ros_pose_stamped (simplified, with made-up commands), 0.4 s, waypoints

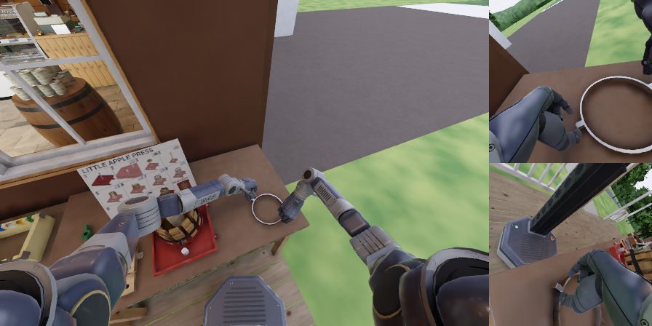R 418 -207 48, 11 18 -98, -82 57 1, 19, tips 15 23 124, 15 70 125, 6 43 74, -10 40 66, -21 39 59. L 530 -53 50, -12 -17 -98, -82 58 0, 20, tips 15 -23 124, 15 -71 125, 6 -44 74, -10 -40 66, -21 -39 59. Base. Camera 112 -3 801, 65 -2 -76, -2 -100 0
right_pose: {position: {x: 0.4177, y: -0.2067, z: 0.0478}, orientation: {x: -0.462, y: 0.881, z: 0.052, w: 0.092}}
right_gripper: {position: 0.0190}
right_thumb: {thumb_x: 0.0150, thumb_y: 0.0228, thumb_z: 0.1244}
right_index: {index_x: 0.0154, index_y: 0.0702, index_z: 0.1254}
right_middle: {middle_x: 0.0063, middle_y: 0.0435, middle_z: 0.0739}
right_ring: {ring_x: -0.0098, ring_y: 0.0403, ring_z: 0.0660}
right_little: {little_x: -0.0212, little_y: 0.0392, little_z: 0.0593}
left_pose: {position: {x: 0.5303, y: -0.0526, z: 0.0496}, orientation: {x: 0.458, y: -0.883, z: 0.049, w: 0.091}}
left_gripper: {position: 0.0195}
left_thumb: {thumb_x: 0.0150, thumb_y: -0.0227, thumb_z: 0.1239}
left_index: {index_x: 0.0151, index_y: -0.0708, index_z: 0.1253}
left_middle: {middle_x: 0.0064, middle_y: -0.0437, middle_z: 0.0744}
left_ring: {ring_x: -0.0097, ring_y: -0.0404, ring_z: 0.0660}
left_little: {little_x: -0.0215, little_y: -0.0389, little_z: 0.0594}
base: {forward: 0.0000, left: 0.0000, turn_left: 0.000}

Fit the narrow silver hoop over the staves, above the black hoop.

right_pose: {position: {x: 0.4170, y: -0.2052, z: 0.0225}, orientation: {x: -0.462, y: 0.881, z: 0.052, w: 0.092}}
right_gripper: {position: 0.0061}
right_thumb: {thumb_x: 0.0151, thumb_y: 0.0319, thumb_z: 0.1244}
right_index: {index_x: 0.0155, index_y: 0.0613, index_z: 0.1255}
right_middle: {middle_x: 0.0062, middle_y: 0.0433, middle_z: 0.0736}
right_ring: {ring_x: -0.0098, ring_y: 0.0403, ring_z: 0.0661}
right_little: {little_x: -0.0211, little_y: 0.0393, little_z: 0.0594}
left_pose: {position: {x: 0.5287, y: -0.0509, z: 0.0244}, orientation: {x: 0.458, y: -0.883, z: 0.048, w: 0.091}}
left_gripper: {position: 0.0102}
left_thumb: {thumb_x: 0.0151, thumb_y: -0.0283, thumb_z: 0.1239}
left_index: {index_x: 0.0153, index_y: -0.0626, index_z: 0.1253}
left_middle: {middle_x: 0.0063, middle_y: -0.0435, middle_z: 0.0737}
left_ring: {ring_x: -0.0098, ring_y: -0.0398, ring_z: 0.0655}
left_little: {little_x: -0.0213, little_y: -0.0389, little_z: 0.0594}
base: {forward: -0.0001, left: 0.0001, turn_left: 0.000}
